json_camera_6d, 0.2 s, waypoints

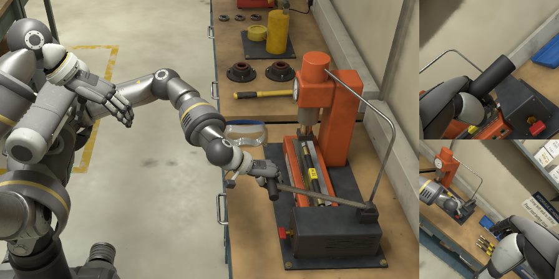R -208 -43 929, 1 78 63, 100 -2 1, 81, tips 13 -10 103, 18 89 104, 3 90 105, -11 90 102, -24 88 86. L 177 142 1310, 34 72 60, -94 28 19, 0, tips 14 -44 99, 18 -48 105, 4 -40 104, -10 -39 101, -23 -43 92. Camera 1146, -1 -78 -63
{"right": {"position": [-0.208, -0.043, 0.929], "rotation": [-0.025, -0.631, 0.776, 1.000, -0.021, 0.015], "gripper": 0.081, "thumb": [0.013, -0.010, 0.103], "index": [0.018, 0.089, 0.104], "middle": [0.003, 0.090, 0.105], "ring": [-0.011, 0.090, 0.102], "little": [-0.024, 0.088, 0.086]}, "left": {"position": [0.177, 0.142, 1.310], "rotation": [0.027, 0.632, -0.775, -0.941, 0.277, 0.193], "gripper": 0.000, "thumb": [0.014, -0.044, 0.099], "index": [0.018, -0.048, 0.105], "middle": [0.004, -0.040, 0.104], "ring": [-0.010, -0.039, 0.101], "little": [-0.023, -0.043, 0.092]}}

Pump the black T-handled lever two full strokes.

{"right": {"position": [-0.208, -0.043, 0.929], "rotation": [-0.025, -0.631, 0.775, 1.000, -0.021, 0.015], "gripper": 0.081, "thumb": [0.013, -0.010, 0.103], "index": [0.018, 0.089, 0.104], "middle": [0.003, 0.090, 0.105], "ring": [-0.011, 0.090, 0.102], "little": [-0.024, 0.088, 0.086]}, "left": {"position": [0.198, 0.103, 1.278], "rotation": [0.026, 0.632, -0.775, -0.939, 0.281, 0.197], "gripper": 0.000, "thumb": [0.012, -0.034, 0.102], "index": [0.018, -0.049, 0.106], "middle": [0.004, -0.042, 0.105], "ring": [-0.010, -0.041, 0.102], "little": [-0.023, -0.042, 0.092]}}
